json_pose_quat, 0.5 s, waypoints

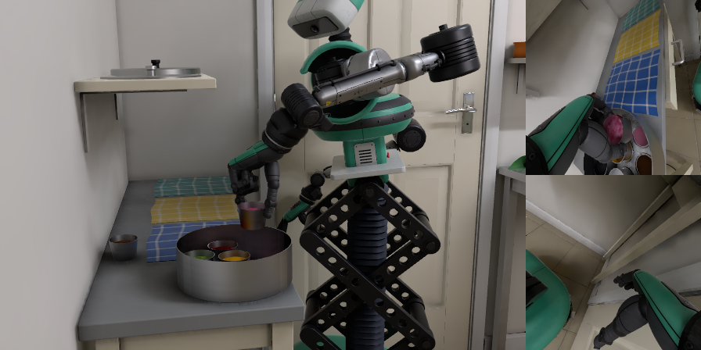R 193 -256 604, -16 -4 -99, 97 17 -17, 96, tips 15 -12 123, 21 106 124, 4 106 125, -13 107 122, -28 104 102. L 201 545 937, 7 13 -99, -85 53 1, 33, tips 15 -14 124, 15 -79 126, 6 -45 63, -11 -42 56, -22 -42 51. Base. Camera 28 1522 1211, 15 -97 -21, -99 -15 -2
{"right": {"position": [0.193, -0.256, 0.604], "rotation": [0.051, -0.641, -0.763, 0.067], "gripper": 0.096, "thumb": [0.015, -0.012, 0.123], "index": [0.021, 0.106, 0.124], "middle": [0.004, 0.106, 0.125], "ring": [-0.013, 0.107, 0.122], "little": [-0.028, 0.104, 0.102]}, "left": {"position": [0.201, 0.545, 0.937], "rotation": [0.060, -0.485, 0.872, 0.039], "gripper": 0.033, "thumb": [0.015, -0.014, 0.124], "index": [0.015, -0.079, 0.126], "middle": [0.006, -0.045, 0.063], "ring": [-0.011, -0.042, 0.056], "little": [-0.022, -0.042, 0.051]}, "base": [0.000, 0.000, 0.000]}

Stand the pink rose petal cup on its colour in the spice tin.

{"right": {"rotation": [0.051, -0.642, -0.762, 0.064]}, "left": {"position": [0.199, 0.544, 0.927], "gripper": 0.018, "thumb": [0.016, -0.026, 0.123], "index": [0.016, -0.069, 0.125], "ring": [-0.010, -0.042, 0.057]}, "base": [0.000, 0.000, -0.001]}
